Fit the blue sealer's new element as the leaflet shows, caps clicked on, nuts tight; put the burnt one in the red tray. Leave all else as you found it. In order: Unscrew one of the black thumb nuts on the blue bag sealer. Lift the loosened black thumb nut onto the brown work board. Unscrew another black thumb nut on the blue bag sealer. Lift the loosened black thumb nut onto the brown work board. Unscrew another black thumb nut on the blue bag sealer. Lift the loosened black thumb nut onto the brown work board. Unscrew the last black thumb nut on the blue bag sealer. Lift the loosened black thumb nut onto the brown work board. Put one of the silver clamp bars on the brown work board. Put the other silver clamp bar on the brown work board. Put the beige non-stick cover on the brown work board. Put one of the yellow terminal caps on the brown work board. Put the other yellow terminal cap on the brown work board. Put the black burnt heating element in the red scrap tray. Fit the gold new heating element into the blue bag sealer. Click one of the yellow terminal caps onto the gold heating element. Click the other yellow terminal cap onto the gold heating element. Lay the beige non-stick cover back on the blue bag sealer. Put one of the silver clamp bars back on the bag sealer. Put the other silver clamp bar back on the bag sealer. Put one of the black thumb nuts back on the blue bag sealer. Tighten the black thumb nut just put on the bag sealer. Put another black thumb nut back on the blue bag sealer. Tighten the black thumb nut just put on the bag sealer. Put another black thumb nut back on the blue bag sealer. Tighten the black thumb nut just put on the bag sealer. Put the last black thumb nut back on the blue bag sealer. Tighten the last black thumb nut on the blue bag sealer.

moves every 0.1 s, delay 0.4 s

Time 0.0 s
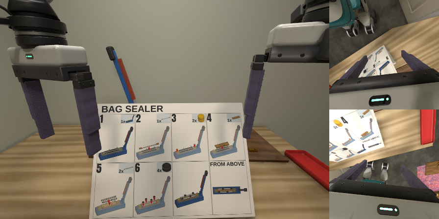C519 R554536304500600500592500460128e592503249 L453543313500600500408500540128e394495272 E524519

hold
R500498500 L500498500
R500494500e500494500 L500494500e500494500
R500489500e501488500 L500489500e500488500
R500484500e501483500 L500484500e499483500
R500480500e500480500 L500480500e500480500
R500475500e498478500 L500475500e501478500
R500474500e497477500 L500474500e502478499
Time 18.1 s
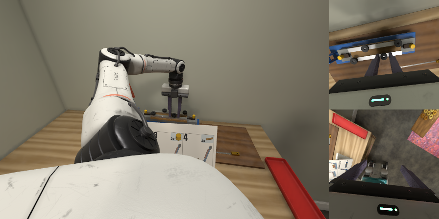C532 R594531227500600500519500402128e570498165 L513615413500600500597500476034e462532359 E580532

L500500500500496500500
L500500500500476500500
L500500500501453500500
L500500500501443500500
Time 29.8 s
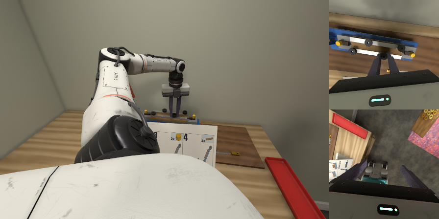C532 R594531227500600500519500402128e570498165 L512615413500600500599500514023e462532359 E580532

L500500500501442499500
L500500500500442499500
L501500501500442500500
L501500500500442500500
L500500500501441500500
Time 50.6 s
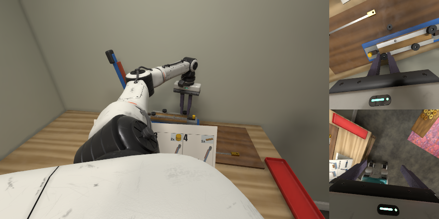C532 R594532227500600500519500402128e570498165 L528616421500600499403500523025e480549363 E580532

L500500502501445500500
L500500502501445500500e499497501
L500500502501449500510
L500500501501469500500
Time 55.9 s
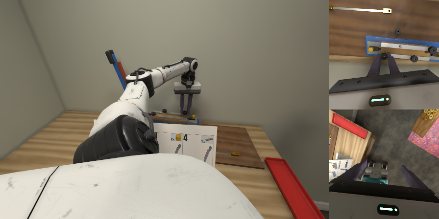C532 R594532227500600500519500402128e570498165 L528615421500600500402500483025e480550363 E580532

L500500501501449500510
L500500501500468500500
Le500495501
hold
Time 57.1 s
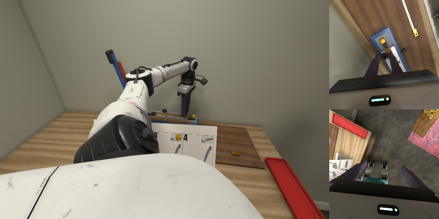C532 R594532227500600500519500402128e570498165 L528615421500600500442500418035e479549363 E580532

L500500500500554501500
L500500500500555500500
L500500500500555500500
L500500500500554500500
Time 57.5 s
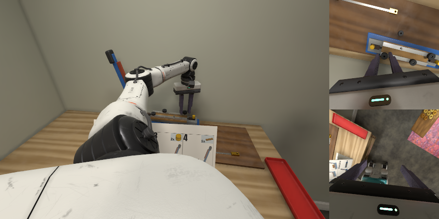C532 R594532227500600500519500402128e570498165 L528615421500600500401500489035e479549363 E580532

L500500500500554500500
L500500500500555501500
L500500500500555501500
L500500500500554500500
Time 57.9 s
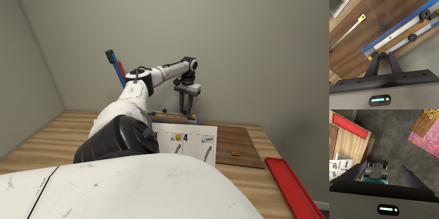C532 R594532227500600500519500402128e570498165 L528615421500600500425500566035e479549363 E580532

L499500500500554500500
L500500500500555500500
L501500500500555500500
L501500500500554500500
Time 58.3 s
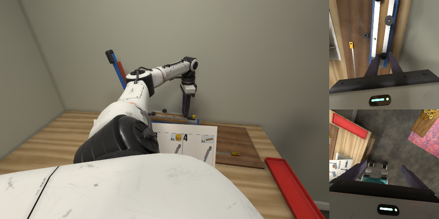C532 R594532227500600500519500402128e570498165 L528615421500600500499500600035e480550363 E580532

L500500500500550500478
L500500500500531500500
L500500500500511500500
L500500500
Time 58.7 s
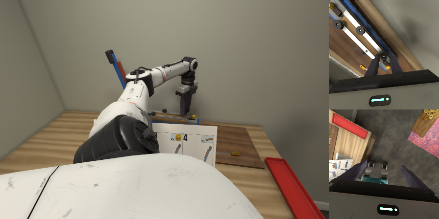C532 R594532227500600500519500402128e570498165 L528615421500600500574500568035e480550363 E580532

hold
hold
hold
hold
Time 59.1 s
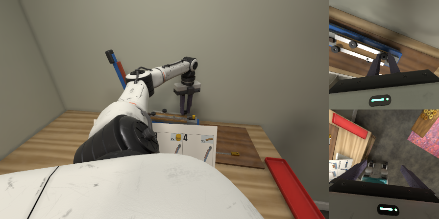C532 R594532227500600500519500402128e570498165 L528615421500600500594500535024e480550363 E580532

L500500501501477500500
L500500501501453500500
L500500501500446500500
L501500501500446500500
L501500501501445500500
L500500501501445500500
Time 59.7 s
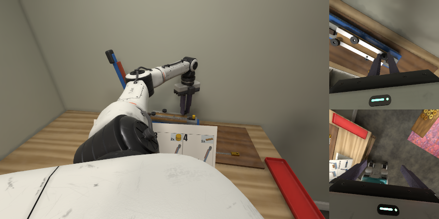C532 R594532227500600500519500402128e570498165 L528615421500600500582500557023e479550363 E580532

L500500501501446500500
L501500501501446500500
L501500501501445500500
L501500501501445500500
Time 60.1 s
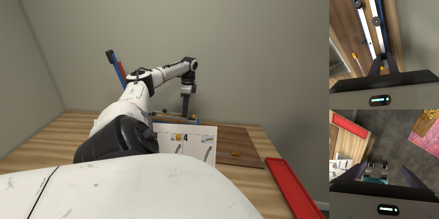C532 R594532227500600500519500402128e570498165 L528615421500600500513500599023e480550363 E580532

L500500501501446500500
L500500501501446500500
L500500501501445500500
L500500501500445500500
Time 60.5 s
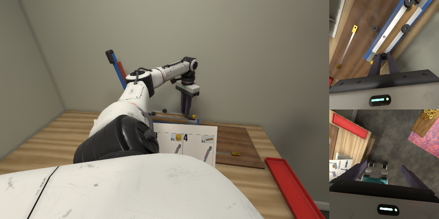C532 R594532227500600500519500402128e570498165 L528615421500600500435500576023e480550363 E580532

L500500501500446500500e502498501
L500500501500446500500
L500499501501445500500
L500500501501445500500
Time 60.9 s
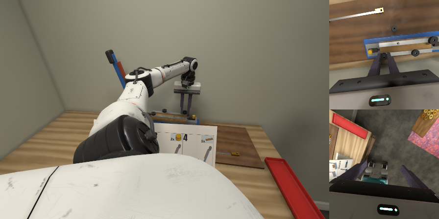C532 R594532227500600500519500402128e570498165 L528615421500600500400500492023e479550363 E580532

L500499501500446499500
L500498501500449499500
L500497501501468500500
L500497500
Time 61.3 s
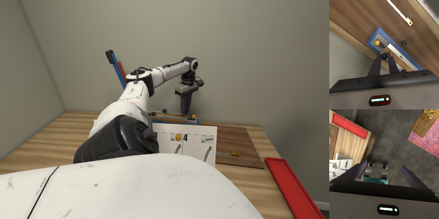C532 R594532227500600500519500402128e570498165 L528615421499600500431500427023e480550363 E580532

L500498500500499500500
hold
hold
L500491500500505500500
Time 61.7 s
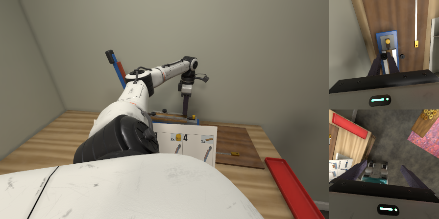C532 R594532227500600500519500402128e570498165 L528614421500600500484500401023e479550363 E580532

L499483497500512500500
L497483484501526500500
L494491469500539500500
L492505459499545500500e468454491
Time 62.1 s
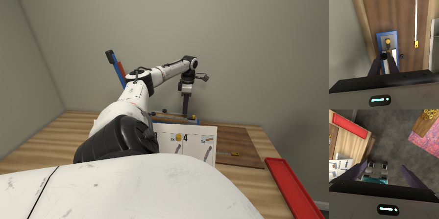C532 R594532227500600500519500402128e570498165 L528614421500600500483500402023e479550363 E580532

L492521457498548500500e476466490
L492534465498548500500
L494540475498547501500
L497544485499547500500
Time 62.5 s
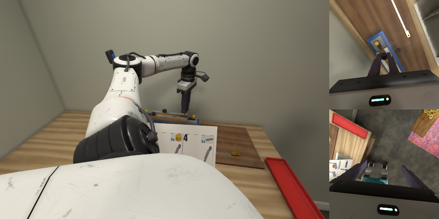C532 R594532227500600500519500402128e570498165 L526608412499600502441501419023e471538362 E580532

L499544493500544500500
L499537497500536500500
L500528500500527500500
L500518500500515500500
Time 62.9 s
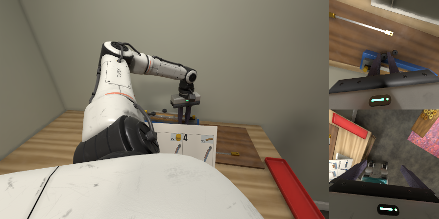C532 R594532227500600500519500402128e570498165 L523623398500600500402500480023e465529359 E580532

L500511500500506500517
L500505500
L500502500
hold
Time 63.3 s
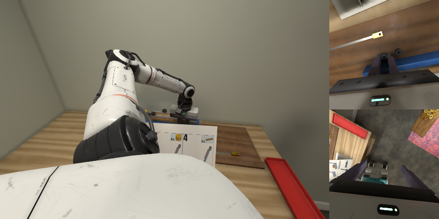C532 R594532227500600500519500402128e570498165 L523638397500600500404500529023e467534361 E580532

hold
hold
hold
hold
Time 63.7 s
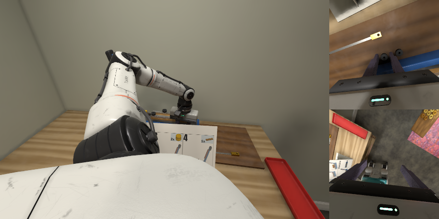C532 R594532227500600500519500402128e570498165 L523640397500600500405500531040e468536361 E580532

L500489500500505500500
L500477500500512500500
L499465501500527500500
L498458502500542500500
L494455507500549500500
L489457514500551501500
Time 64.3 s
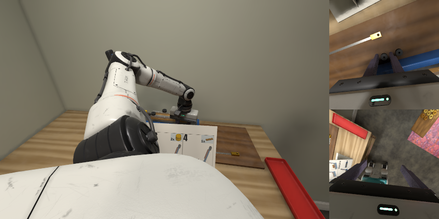C532 R594532227500600500519500402128e570498165 L523638397500600500406500534040e468535361 E580532

L482466523500551501500
L477475529499551500500
L473485533500550500500
L473492534500548500500
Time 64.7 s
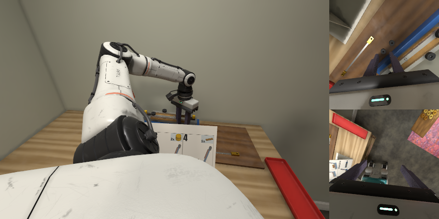C532 R594532227500600500519500402128e570498165 L522621399500600500439500579040e463528359 E580532

L473495534500548501500
L473496534501547501500
L479502527501539500500
L487509516501528500500
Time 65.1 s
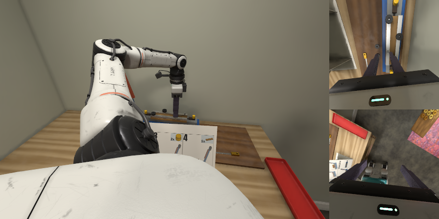C532 R594532227500600500519500402128e570498165 L512609411501600500512500599040e460527358 E580532

L494510507501516501500
hold
hold
hold
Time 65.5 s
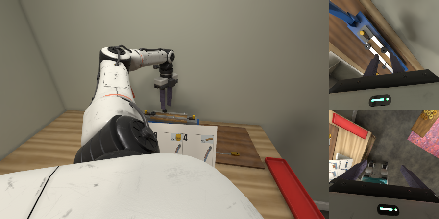C532 R594532227500600500519500402128e570498165 L501608424501600499571500571040e464533360 E580532

hold
L500502500500504500500
L500504499500507500500
L500506499500509500500
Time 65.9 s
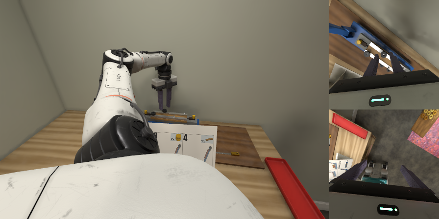C532 R594532227500600500519500402128e570498165 L499610426500600500580500560040e465534360 E580532

L500508500500509500500
L500511500
L500512500500502500500
L500508499
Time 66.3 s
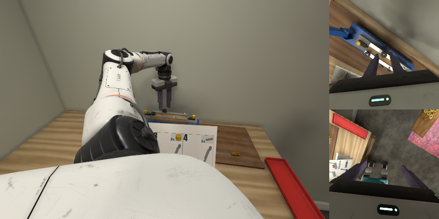C532 R594532227500600500519500402128e570498165 L499611426500600500584500554040e464534360 E580532

hold
L500500500
L500500500500500500473
L500500500
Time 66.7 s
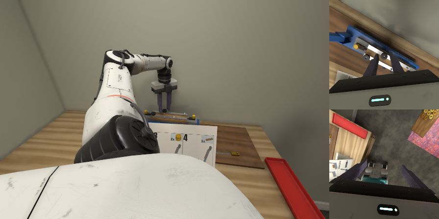C532 R594532227500600500519500402128e570498165 L499615426500600500588500548040e465535360 E580532

hold
hold
hold
hold
hold
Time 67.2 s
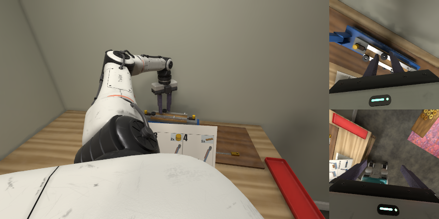C532 R594532227500600500519500402128e570498165 L499616426500600500588500548040e465535360 E580532

hold
L500500500500476500500
L500500500500453500500
L500500500500446500500
L500500500500446500500
L500500500501445500500
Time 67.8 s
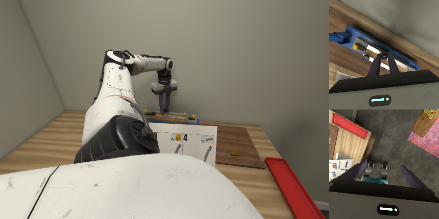C532 R594532227500600500519500402128e570498165 L499616426500600500588500548025e465535360 E580532

L500500500501445500500
L500500500500446500500
L500500501500446500500
L500500501501445500500
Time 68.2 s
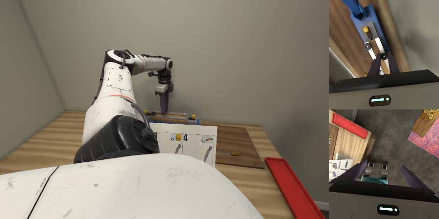C532 R594532227500600500519500402128e570498165 L499616426500600500530500595025e465534361 E580532

L500500501501445500500
L500500501500445500500
L500500501500445500500
L500500501500446500500
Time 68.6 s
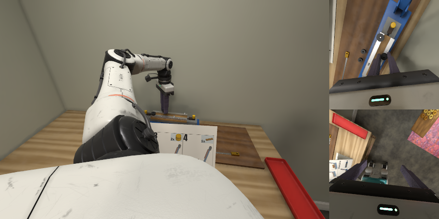C532 R594532227500600500519500402128e570498165 L499616426500600500449500586025e465534361 E580532

L500500501500446500500
L500500501501445500500
L500500501500445500500
L499500501500446500500
